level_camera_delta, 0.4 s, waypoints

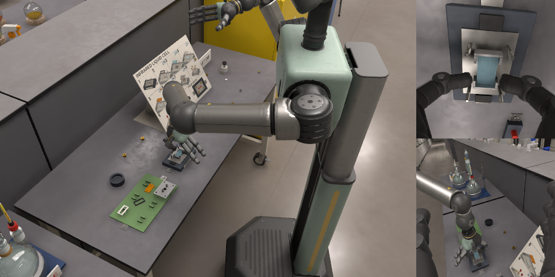R -9 651 1376, -72 7 -69, -69 5 72, 126, tips 0 -75 145, 23 74 147, 0 74 147, -23 74 147. L -116 1104 1126, 0 100 1, -89 0 45, 27, tips 0 24 129, 23 -99 132, 0 -21 130, -23 -102 129. Base. Camera 1146, 0 67 74, 100 0 0

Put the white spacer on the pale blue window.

R500500500500500500500 L468467454500439499499t500499500i500496496m500501500r500500500 B500500500
